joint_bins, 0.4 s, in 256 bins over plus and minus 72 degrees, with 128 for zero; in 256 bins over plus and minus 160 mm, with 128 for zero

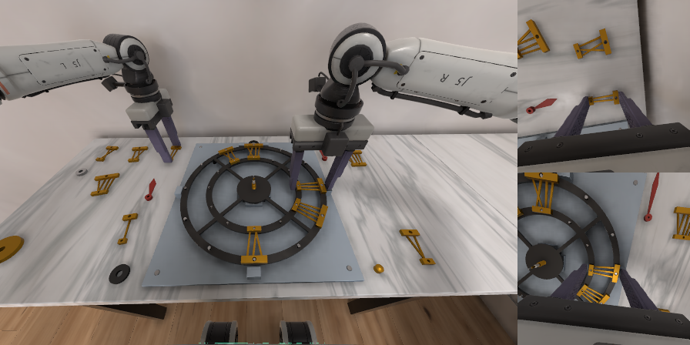R joints 102 35 -87 107 -78 96 71, 420 -126 44, 1 0 -100, 2 -100 0, 77. L joints 107 34 -109 65 -73 87 -63, 581 274 15, 0 0 -100, 100 -2 0, 67. Torso joints 208. Base. Head 0 46. Camera 151 0 358, 70 0 -72, 0 -100 0

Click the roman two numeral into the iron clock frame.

132 132 133 130 134 134 117 164 134 125 131 128 130 135 127 114 128 128 128 128 128 128
